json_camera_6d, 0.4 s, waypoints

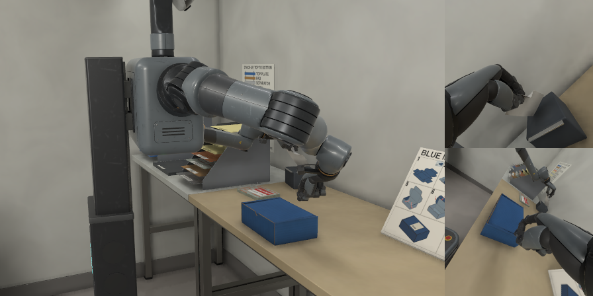R 253 167 1359, 0 95 31, -16 -30 94, 0, tips 35 77 94, 30 110 121, 6 40 65, -13 38 59. L 307 4 2049, 53 74 40, -80 60 -4, 0, tips 17 -43 122, 24 -54 123, 6 -51 124, -13 -49 121. Base. Camera 1344, -2 -98 -18
{"right": {"position": [0.253, 0.167, 1.359], "rotation": [-0.988, 0.050, -0.149, -0.157, -0.301, 0.940], "gripper": 0.000, "thumb": [0.035, 0.077, 0.094], "index": [0.030, 0.110, 0.121], "middle": [0.006, 0.040, 0.065], "ring": [-0.013, 0.038, 0.059]}, "left": {"position": [0.307, 0.004, 2.049], "rotation": [0.276, 0.299, -0.913, -0.799, 0.600, -0.045], "gripper": 0.000, "thumb": [0.017, -0.043, 0.122], "index": [0.024, -0.054, 0.123], "middle": [0.006, -0.051, 0.124], "ring": [-0.013, -0.049, 0.121]}, "base": [0.000, 0.000, 0.000]}

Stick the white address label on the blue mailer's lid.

{"right": {"position": [0.253, 0.167, 1.358], "rotation": [-0.988, 0.050, -0.149, -0.158, -0.301, 0.940], "gripper": 0.000, "thumb": [0.035, 0.077, 0.094], "index": [0.030, 0.110, 0.121], "middle": [0.006, 0.040, 0.066], "ring": [-0.013, 0.038, 0.059]}, "left": {"position": [0.309, -0.018, 2.043], "rotation": [0.274, 0.298, -0.914, -0.798, 0.601, -0.043], "gripper": 0.000, "thumb": [0.019, -0.055, 0.117], "index": [0.023, -0.047, 0.120], "middle": [0.006, -0.045, 0.121], "ring": [-0.013, -0.049, 0.121]}, "base": [0.000, 0.000, 0.000]}
